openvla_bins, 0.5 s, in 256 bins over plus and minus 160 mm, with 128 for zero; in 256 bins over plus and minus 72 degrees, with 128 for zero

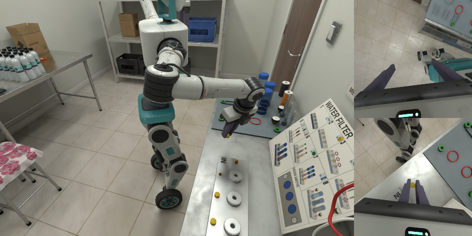R 214 66 791, -10 61 79, 90 -28 33, 17. L 47 -572 1206, 3 80 59, 20 58 -79, 128. Base. Camera 633, -3 -80 -59

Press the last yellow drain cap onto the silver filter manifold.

99 181 59 127 117 120 0 128 128 128 128 128 128 255 128 128 128
